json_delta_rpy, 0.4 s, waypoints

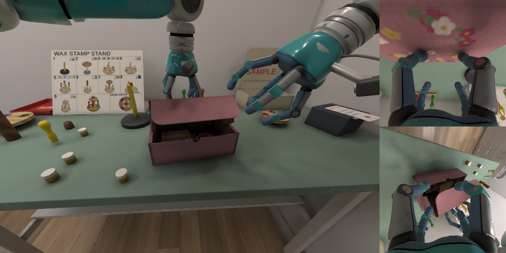R 396 -140 1015, 16 61 -78, 47 64 60, 81, tips 0 -40 123, 37 0 123, 0 54 123, -38 0 123. L 543 1 984, 14 4 -99, -80 60 -9, 78, tips 0 46 124, 46 0 124, 0 -46 124, -46 0 123. Base. Head -3 30. Camera 167 -5 1103, 86 -5 -50, -5 -100 0

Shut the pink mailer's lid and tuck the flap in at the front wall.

{"right": {"position": {"x": -8.5, "y": 24.6, "z": 3.9}, "rotation": {"roll": -14.9, "pitch": -6.1, "yaw": -4.9}, "grip": 0.49, "thumb": {"thumb_x": 0.0, "thumb_y": 6.0, "thumb_z": -0.2}, "index": {"index_x": -3.9, "index_y": 0.0, "index_z": -0.7}, "middle": {"middle_x": 0.0, "middle_y": -16.7, "middle_z": -0.5}, "ring": {"ring_x": 4.7, "ring_y": 0.0, "ring_z": -0.6}}, "left": {"position": {"x": 0.0, "y": 0.1, "z": -1.0}, "rotation": {"roll": 0.1, "pitch": 0.0, "yaw": 0.0}, "grip": 0.64, "thumb": {"thumb_x": 0.0, "thumb_y": 2.0, "thumb_z": -1.0}, "index": {"index_x": 3.0, "index_y": 0.0, "index_z": 0.0}, "middle": {"middle_x": 0.0, "middle_y": -0.1, "middle_z": 0.0}, "ring": {"ring_x": -0.9, "ring_y": 0.0, "ring_z": 0.2}}}
